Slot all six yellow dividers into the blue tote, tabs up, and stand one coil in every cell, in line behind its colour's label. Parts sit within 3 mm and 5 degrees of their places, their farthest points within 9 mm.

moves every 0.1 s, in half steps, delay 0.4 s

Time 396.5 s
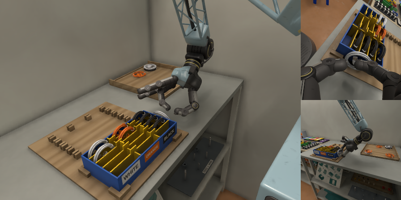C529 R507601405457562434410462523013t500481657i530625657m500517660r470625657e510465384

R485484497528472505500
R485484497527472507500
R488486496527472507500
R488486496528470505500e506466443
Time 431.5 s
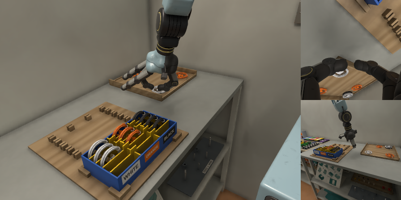C529 R496596443479594527402480494012t500481658i530624658m500517660r470624657e543434373

R530526601513474499500
R528530597513472499500
R523526582511474498500
R517520560508480498500
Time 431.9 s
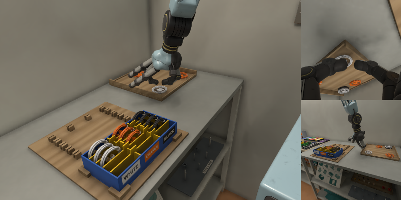C529 R501600462477592530404483479012t500481658i530624658m500517660r470624657e551440389

R507510532507488500500
hold
hold
hold
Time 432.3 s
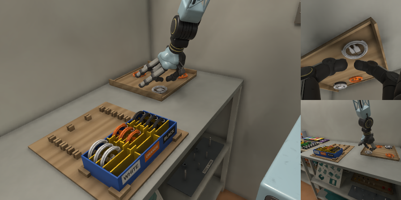C529 R506606481473591532409487460012t500481658i530623658m500517660r470624657e561448404

hold
R499508497500502500500
R498516496500506500500
R498530496498508499500
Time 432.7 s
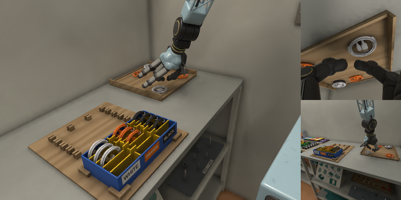C529 R506607483471590533411487457012t500481658i530623658m500517660r470624657e563449405

R497538498499510497500
R497538498
R497532498500504500500
R501522498
